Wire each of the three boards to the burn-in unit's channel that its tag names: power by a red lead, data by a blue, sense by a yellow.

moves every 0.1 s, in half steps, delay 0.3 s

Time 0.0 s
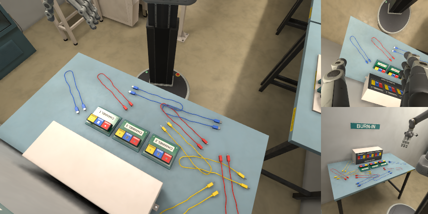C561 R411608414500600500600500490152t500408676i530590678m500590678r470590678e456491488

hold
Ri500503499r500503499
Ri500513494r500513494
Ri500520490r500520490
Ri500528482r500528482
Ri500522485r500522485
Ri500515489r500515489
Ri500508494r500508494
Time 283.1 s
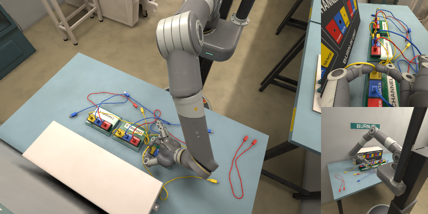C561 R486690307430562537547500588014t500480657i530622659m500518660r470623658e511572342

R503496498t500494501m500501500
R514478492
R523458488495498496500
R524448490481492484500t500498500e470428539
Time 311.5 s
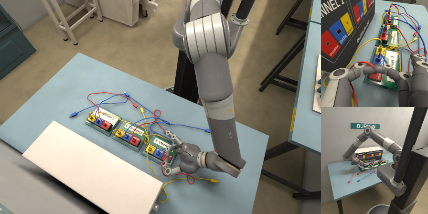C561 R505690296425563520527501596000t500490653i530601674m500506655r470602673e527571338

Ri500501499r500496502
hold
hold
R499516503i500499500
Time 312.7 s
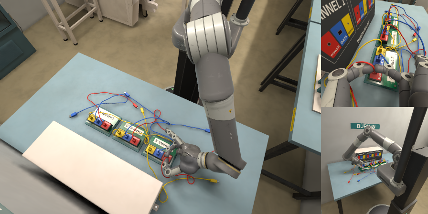C561 R505690296425562521527500596008t500483657i530615665m500514658r470619662e528571338

R502498499t500494501m500501500
R514490496e502500499
R530482491499500498500t500497500
R541478487492496491500t500501500
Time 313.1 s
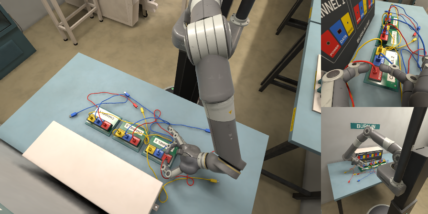C561 R505690296424562521527500596024t500474658i530626656m500522661r470623658e528571338

R547476485486492481500t500503500
R547476485481490472500t500504500
R545476482476488468500
R545478482476488468500e452448536
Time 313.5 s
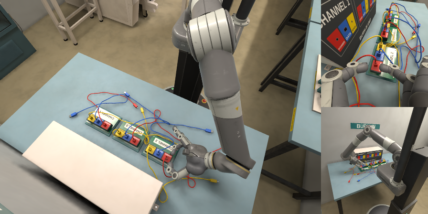C561 R514685293429568515524503597026t500473658i530625657m500522660r470623658e528565340

R545482482481490472500e458464530
R539486483488494480500
R531488486492496486500
R518494491
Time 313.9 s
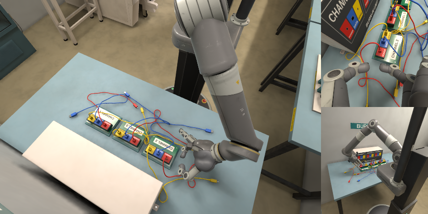C561 R524681289445584497518515597023t500476658i530625657m500522660r470623658e519554347

hold
hold
hold
hold
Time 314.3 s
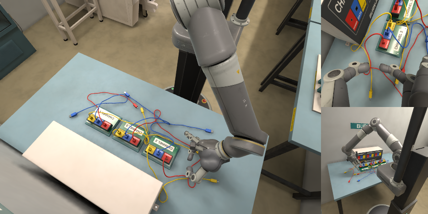C561 R529679287450587493517518597023t500476658i530625657m500522660r470623658e518552348

R498486504503500505500
R493476507507504512500
R484484512516508523500
R475504520527512533500
R469524521530514538500
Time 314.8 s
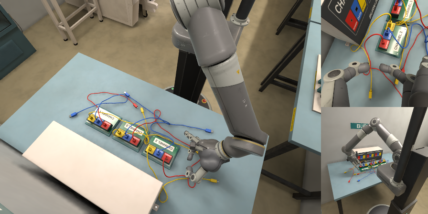C561 R528677287448585495517517597023t500476658i530625657m500522660r470623658e520551348

R469536521527512537500e556582454
R473542517521508527500
R477544512512506516500
R483536506505502509500
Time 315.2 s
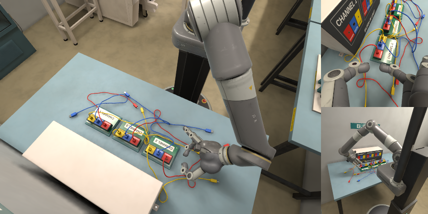C561 R522679292430570515523503597023t500476658i530625657m500522660r470623658e532564339

R490526503
R497512502
hold
hold
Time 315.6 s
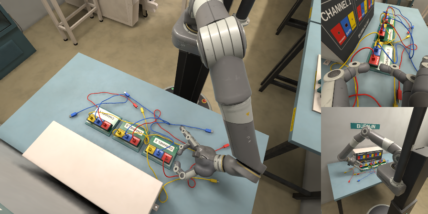C561 R517688294424560523527497596023t500476658i530625657m500522660r470623658e536573336

R500500500
hold
hold
R492508502500502500500
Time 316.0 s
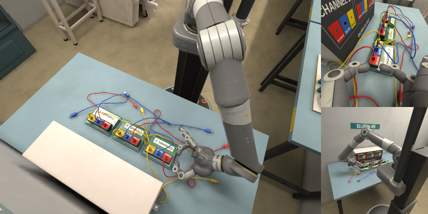C561 R517688294424560523527498596023t500476658i530625657m500522660r470623658e536573336

R484516505
R474522507
R467522508
R469520507
R474516507
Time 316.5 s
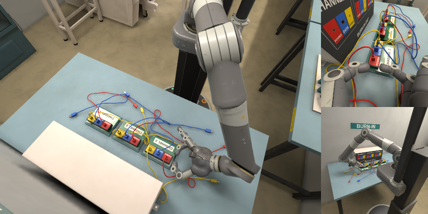C561 R514691295424560523527498596023t500476658i530625657m500522660r470623658e534575336

R482510504
R489504505e487504501
R495502503
hold
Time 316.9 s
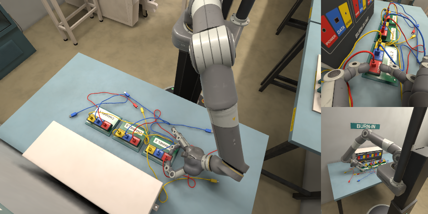C561 R508695296424560523527498596023t500476658i530625657m500522660r470623658e531577335

R500500500
Rt500503500m500495500
Rt500504500
Rm500495500
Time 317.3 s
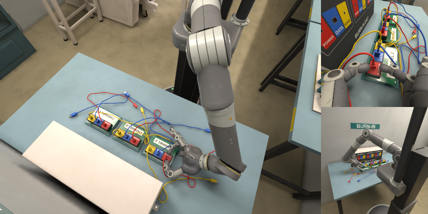C561 R507695297424560523527498596023t500476658i530625657m500522660r470623658e530577336

Rt500504500m500495500
Rt500504500m500495500
Rt500499499m500495500
Rm500495500
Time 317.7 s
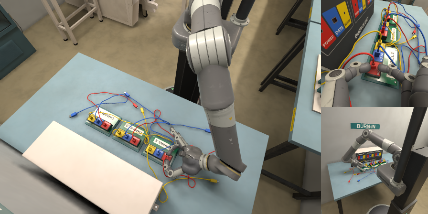C561 R507695297424560523527498596013t500480659i530625657m500516660r470623658e530577336

Rt500503498i500499501m500494497r500501499
Rt500512494i500496503m500483489r500498502
Rt500519489i500492506m500474481r500494505
Rt500520488i500492507m500472479r500491507
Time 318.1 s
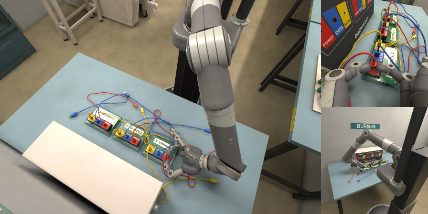C561 R507695297424560523527498596010t500479658i530625657m500513661r470623658e530577336

Rt500520488i500492506m500471479r500490507
Ri500492506r500493505
Ri500491506m500470479
Ri500497502r500501499
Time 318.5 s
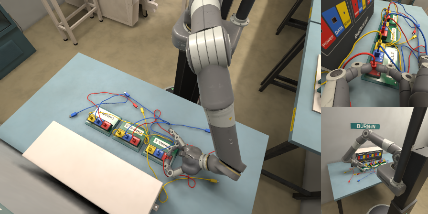C561 R507695297424560523527498596006t500483657i530615665m500512659r470609669e530577336

hold
hold
R500504500
R498508501
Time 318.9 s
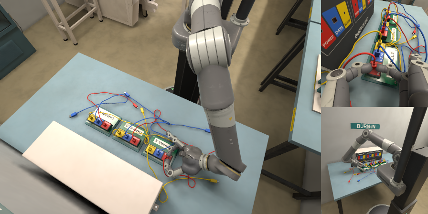C561 R507695297424560523527498596006t500483657i530604673m500512660r470604673e530577336

R498512501
R498516501
R497516502
R497516502i500503498r500505497
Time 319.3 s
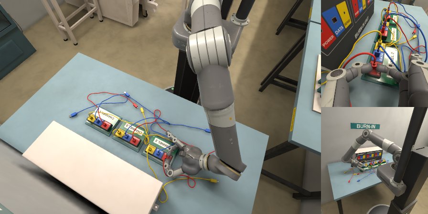C561 R507695297424560523527498596006t500483657i530605672m500513660r470603673e530578336

hold
hold
R497518502
R497520502
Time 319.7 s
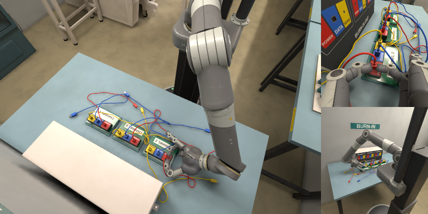C561 R507696297424560523527498596006t500483657i530605672m500513659r470607671e530578335

hold
hold
R498510501
R500500500t500514492i500502498m500476485
R500498500t500505498i500501499m500491496
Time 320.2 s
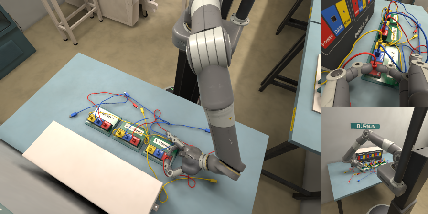C561 R507696297424561523527498596006t500483657i530605672m500513659r470608670e530578335

Rt500499500i500501500m500499500
Rt500498500m500502500
Rt500497499i500503498m500503499
Rt500496499m500503499
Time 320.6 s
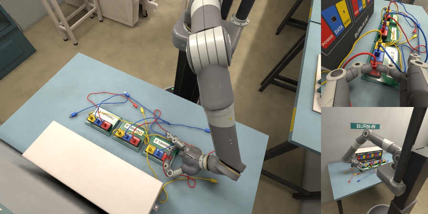C561 R507695297424561523527498596008t500482658i530602674m500513660r470608670e530577336

Rm500504500r500501499
Rt500498500
R503498501t500498500i500511493m500505500r500507495
R514492496t500498501i500513491r500514489
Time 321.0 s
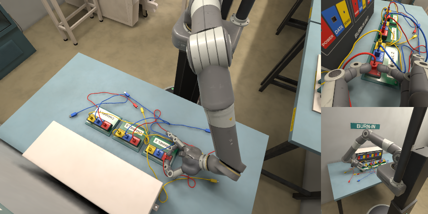C561 R507696297424560523527498596015t500479657i530604672m500517660r470608670e530577336

R530482491499500498500i500515488m500503500
R542476488492496491500i500509493r500508494
R546476486486492481500i500505496r500506495e479454515
R546476484481490472500i500508493
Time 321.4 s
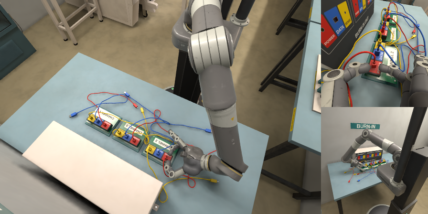C561 R511694296424561523527498596021t500477657i530616664m500521660r470614666e532576336

R547476481477488467500i500505495r500505496
R547478481479488469500i500504496r500506495
R545482482481490472500i500503497r500505496
R539486483486494478500i500503497r500505496
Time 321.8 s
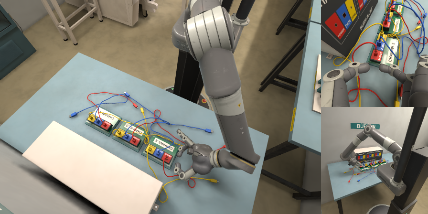C561 R521689292436576508520507598022t500476658i530622659m500522660r470616664e526564341

R529488487492496486500r500504496e483488510
R517494494
R506498499i500503497r500504496
Ri500503497
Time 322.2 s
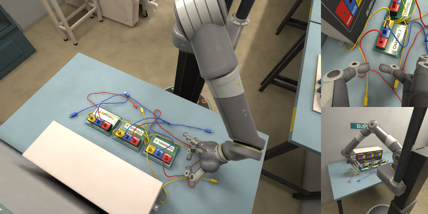C561 R531685288449586495516515598023t500476658i530620662m500522660r470621660e520557345

Ri500503497
R497496499i500503497
R498474501i500503497
R499446503
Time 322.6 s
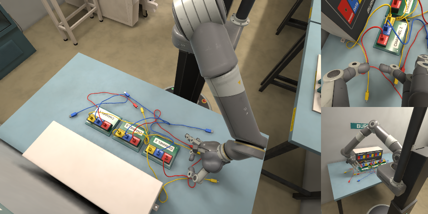C561 R531685288449586495516515598023t500476658i530618663m500522660r470621660e520557345

R493418511499500498500
R484408524499504494500r500505496e472430554
R465426547493514485500i500506495
R448454569490520476500r500503497
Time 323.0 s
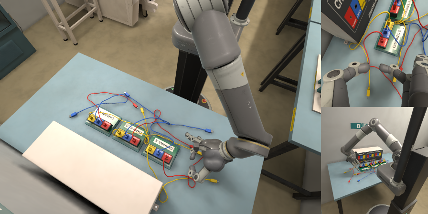C561 R530671289450587495517516597023t500476658i530615665m500522660r470621660e520549350

R441482583490520476500
R436502591492520479500i500505496e438456587
R435514593496516482500i500505496
R434518596498512485500i500505496
